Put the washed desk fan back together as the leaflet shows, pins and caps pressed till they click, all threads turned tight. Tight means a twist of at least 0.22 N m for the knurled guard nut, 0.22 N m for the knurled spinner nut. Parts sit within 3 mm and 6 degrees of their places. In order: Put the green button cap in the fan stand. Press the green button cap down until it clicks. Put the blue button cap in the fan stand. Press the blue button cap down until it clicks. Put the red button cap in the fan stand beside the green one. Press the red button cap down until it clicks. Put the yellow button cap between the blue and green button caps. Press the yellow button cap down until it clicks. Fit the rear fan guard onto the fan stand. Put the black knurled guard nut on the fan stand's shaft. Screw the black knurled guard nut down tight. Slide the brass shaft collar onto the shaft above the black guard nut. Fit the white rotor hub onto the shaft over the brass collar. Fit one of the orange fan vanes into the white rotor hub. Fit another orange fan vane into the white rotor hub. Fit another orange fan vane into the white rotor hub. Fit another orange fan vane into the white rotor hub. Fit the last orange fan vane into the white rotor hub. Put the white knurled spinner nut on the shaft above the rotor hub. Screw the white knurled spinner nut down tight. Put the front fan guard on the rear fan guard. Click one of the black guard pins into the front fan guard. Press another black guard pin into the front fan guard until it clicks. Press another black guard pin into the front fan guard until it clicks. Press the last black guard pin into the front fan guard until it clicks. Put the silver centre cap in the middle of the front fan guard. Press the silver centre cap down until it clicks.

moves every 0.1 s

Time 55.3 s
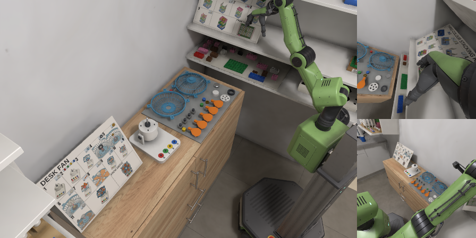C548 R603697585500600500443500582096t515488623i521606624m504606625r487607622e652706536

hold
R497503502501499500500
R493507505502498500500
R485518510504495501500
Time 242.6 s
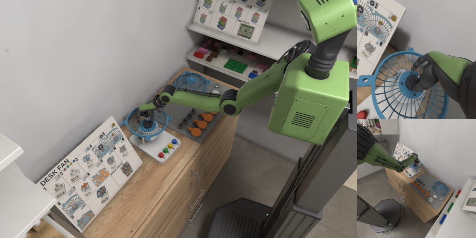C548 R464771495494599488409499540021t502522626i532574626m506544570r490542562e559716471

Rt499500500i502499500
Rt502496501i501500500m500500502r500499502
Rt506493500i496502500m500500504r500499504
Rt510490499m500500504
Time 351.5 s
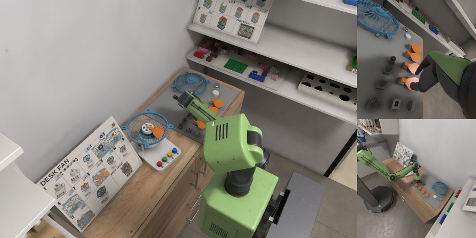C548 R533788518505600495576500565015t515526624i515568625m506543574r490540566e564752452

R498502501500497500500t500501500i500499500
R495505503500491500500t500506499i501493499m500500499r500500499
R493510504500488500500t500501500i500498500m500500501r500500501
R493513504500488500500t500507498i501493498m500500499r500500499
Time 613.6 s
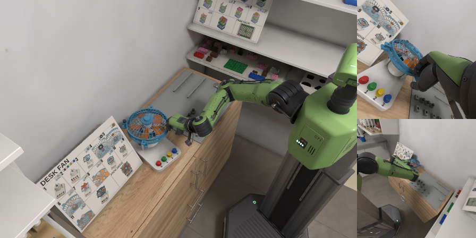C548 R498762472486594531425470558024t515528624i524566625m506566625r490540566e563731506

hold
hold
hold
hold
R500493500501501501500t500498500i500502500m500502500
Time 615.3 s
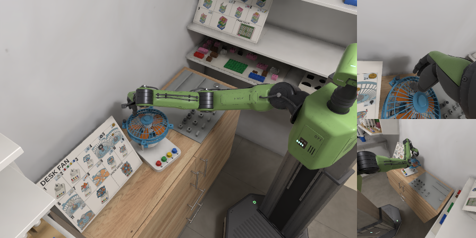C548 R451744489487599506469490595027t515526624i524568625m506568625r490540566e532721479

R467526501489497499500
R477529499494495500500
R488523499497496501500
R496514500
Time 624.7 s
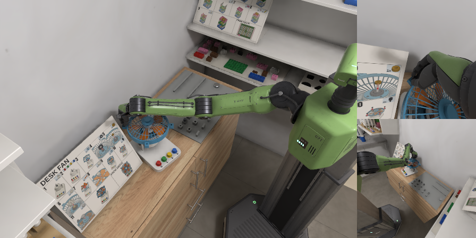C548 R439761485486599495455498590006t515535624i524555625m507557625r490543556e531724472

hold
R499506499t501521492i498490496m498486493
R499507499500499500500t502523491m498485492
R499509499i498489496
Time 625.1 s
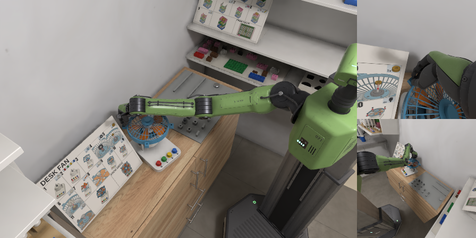C548 R439761485486599495455498589006t515536624i524555625m506557625r490543556e531724472

R500510499
R500511499
R500512499
hold
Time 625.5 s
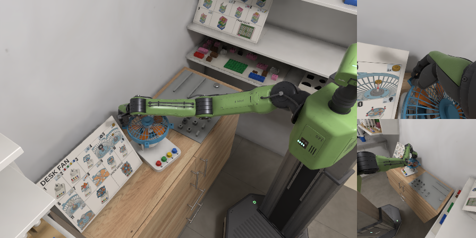C548 R439761485485599495455497589005t515536624i525554625m506557625r490543556e531724472

hold
hold
R499513499
R499515499500499498500
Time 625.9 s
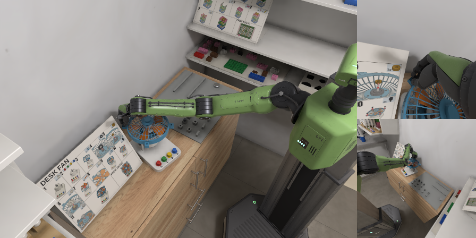C548 R439761485485599495455497589005t516536624i525554625m505557625r490543556e531724472

Rt502523490m500487494
hold
R499514499
hold
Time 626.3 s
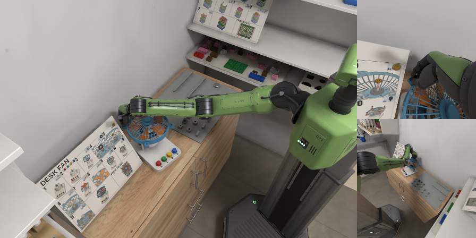C548 R439761485486599496454497589004t516537623i525555625m506558625r490543556e531724472

R499514499
R499516499
R499517499
hold
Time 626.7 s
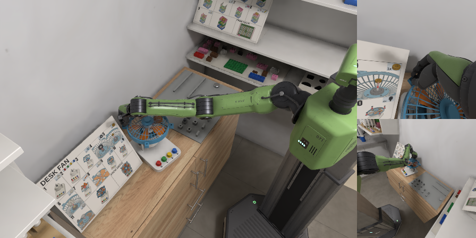C548 R439762485485599496454497589004t516537623i525555625m506558625r490543556e531724472

hold
R499519499500499498500
R499521499
hold
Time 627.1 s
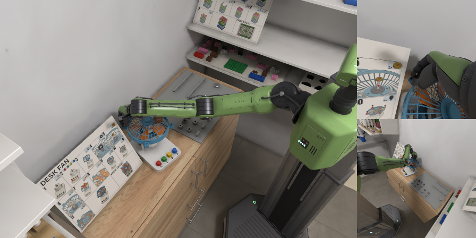C548 R439762484485599496453497588004t516537623i525555625m506558625r490543556e531725472

R499518500
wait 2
R498513500
R498509500
R498506501499501498500
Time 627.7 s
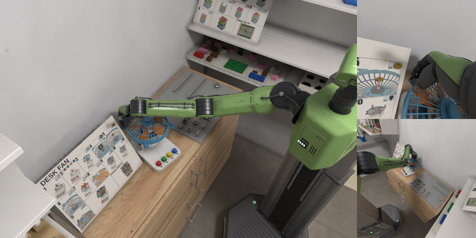C548 R439762484486599496453497588004t516537623i525555625m506558625r490543556e531725472

R498503501
R498501502
R498500502
hold
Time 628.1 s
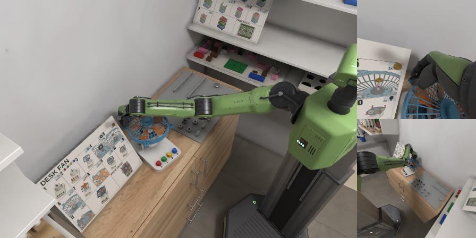C548 R439762484488599496454498589005t516537623i525555625m506558625r490543556e531724472

R498500502
R498500502500501501500
hold
hold
R499500501t501517494i497492497m499490496
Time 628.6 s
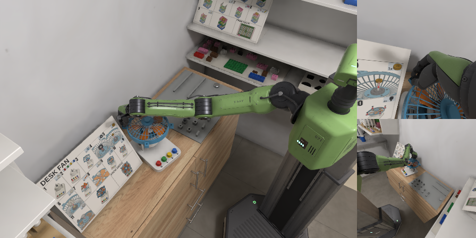C548 R439762484487599495454498589005t516537623i525555625m506557625r490543556e531724472

R500499501500501500500t500506498i499497499m500497499
R500499501t500499500i500501500m500501500
R500498500t500498500i500502500m501502500
R500492499500501501500t500497500i500503500m500504500
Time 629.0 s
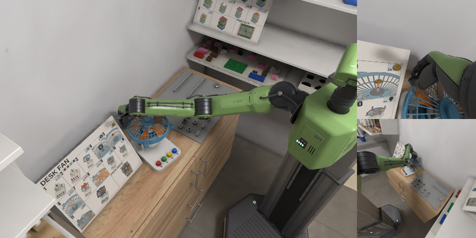C548 R439762484487599495455499589010t516534624i525557626m506559626r490543556e531724472

R501484499t500497500i500504500m500505500
R505474499500504500500t499493500i499509499m500507499r500498504
R511468497500506500500t499496501i499507500m500505500r500497506
R514474495500507500500r500498508
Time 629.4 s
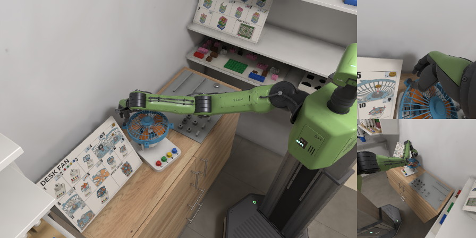C548 R441752484486599496460498592022t515528624i525565625m506566625r490541559e530722473

R515486496500507500500
R510495498r500500504
Ri499500500
hold
hold
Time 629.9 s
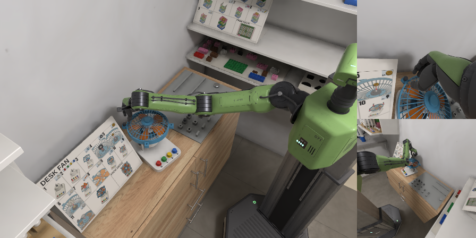C548 R445748483486599497466498594023t515528625i524566625m506566626r490540565e531723475

R500500500t500499500
B500500495
B500500484
B500500470
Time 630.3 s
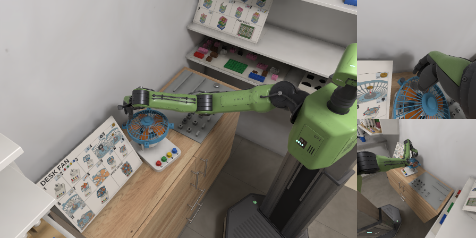C548 R446748486486599497467498594024t515527625i523566625m506566626r490540566e532723476

R501500502500501500500 B500500459
R501500503 B500500449
B500500440
B500500432
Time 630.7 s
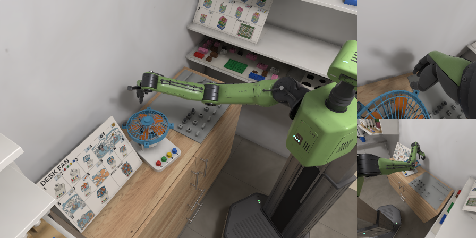C548 R460748518486599500484498599024t515527625i523566625m506566626r490540566e541723491

B500500427
R500500501 B500500423
B500500420
R501499500 B500500419
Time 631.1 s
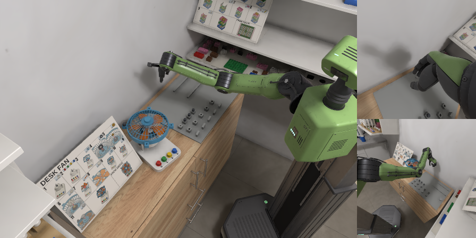C548 R483749552486599502504498600024t515527625i523566625m506566626r490540566e559722512

B500500421
B500500423
B500500428
R500500499 B500500436
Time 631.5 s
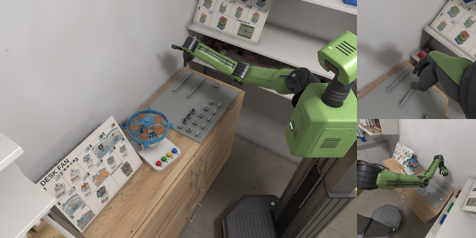C548 R520748587487599506529498596024t515527625i523566625m506566626r490540566e581722528

B500500445
B500500454
R499500499 B500500465
R499500499 B500500477
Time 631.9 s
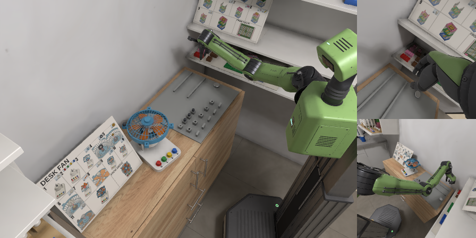C548 R542749601488599507540498591024t515527625i523566625m506566626r490540566e597722535

R499500498 B500500488
R499499498
hold
hold
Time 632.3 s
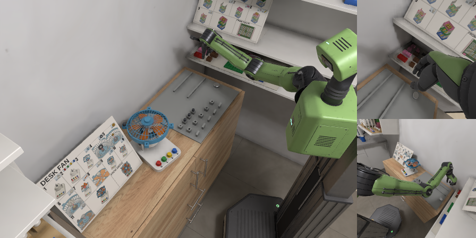C548 R544748601488599507542498591024t515527625i523566625m506566626r490540566e599723535

R500500500
hold
hold
R496503495500497499500t500499500i500501500m500501500
R491508490500494498500t500498500i500502500
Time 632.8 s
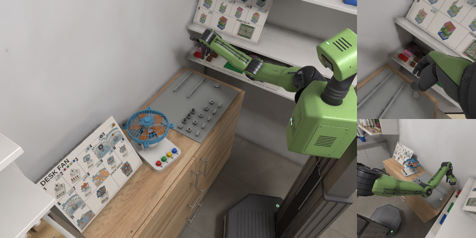C548 R543749601488599507540498592024t515527625i523566625m506567626r490540566e599723535

R483515480499488497500m500501500
R476522471499482496500
R471527462499478495500
R471530457499476495500
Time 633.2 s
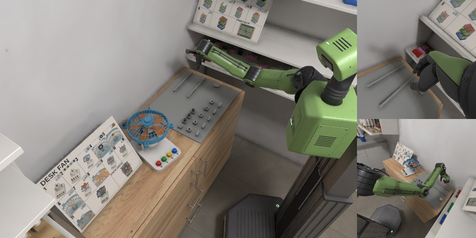C548 R533759587493600503513498599027t515525625i523568625m506567626r490540566e598730530

R472530454499475496500
R474529452499475496500
R476528449499475496500
R479527448499476497500
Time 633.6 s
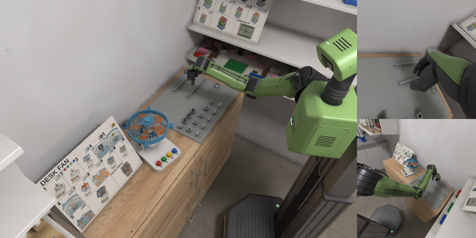C548 R524770570498600500481499598027t515525625i523568625m506567626r490540566e598741521

R482527446499476498500
R484525445499476498500
R486523443499476499500
R489521443500476500500
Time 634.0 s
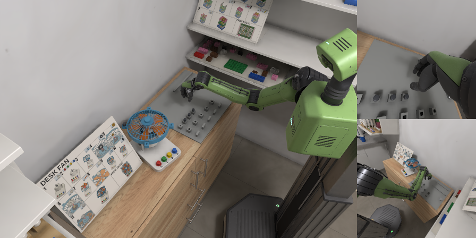C548 R517780547501600500448501585027t515525625i523568625m506567626r490540566e600751510

R492518445500478500500
R494514451500481501500
R496510464500487501500
R498506477500492501500
